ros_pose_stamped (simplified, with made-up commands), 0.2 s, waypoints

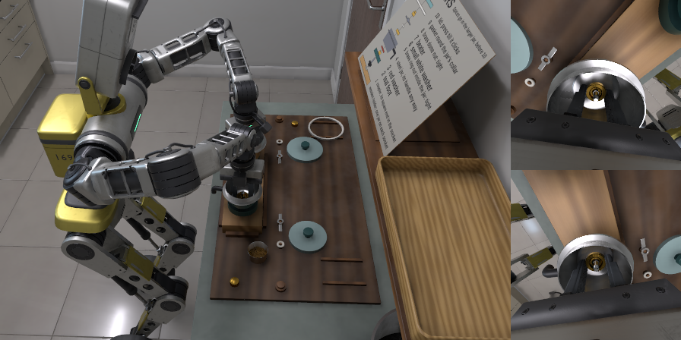R 395 -93 937, 0 0 -100, 99 -12 0, 33. L 395 97 937, 0 0 -100, -84 -54 0, 32. Base. Camera 453 -953 1880, -2 71 -70, 100 3 1
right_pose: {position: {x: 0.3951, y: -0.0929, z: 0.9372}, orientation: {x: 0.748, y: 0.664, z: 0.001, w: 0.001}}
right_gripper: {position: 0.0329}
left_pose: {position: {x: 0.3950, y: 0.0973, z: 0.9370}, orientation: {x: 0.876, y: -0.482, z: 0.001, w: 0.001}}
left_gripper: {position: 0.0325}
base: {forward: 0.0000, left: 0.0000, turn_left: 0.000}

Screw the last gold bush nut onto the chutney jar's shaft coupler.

right_pose: {position: {x: 0.3955, y: -0.0927, z: 0.9344}, orientation: {x: 0.749, y: 0.663, z: 0.001, w: 0.001}}
right_gripper: {position: 0.0002}
left_pose: {position: {x: 0.3948, y: 0.0970, z: 0.9343}, orientation: {x: 0.863, y: -0.506, z: 0.001, w: 0.001}}
left_gripper: {position: 0.0230}
base: {forward: -0.0001, left: 0.0000, turn_left: 0.000}
